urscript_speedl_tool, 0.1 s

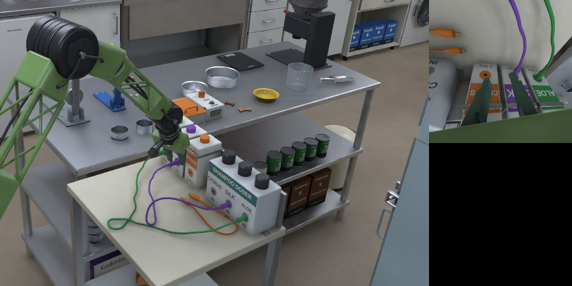R -45 957 1558, 18 91 37, -90 0 45, 37. Base. Camera 1053, 4 49 87, 100 -9 0

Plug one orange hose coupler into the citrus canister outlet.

speedl(in_tool([0.046, -0.050, -0.024, -0.29, 0.06, -0.71]), a=5)
rq_move(165)
set_base([0.000, 0.000, 0.00])
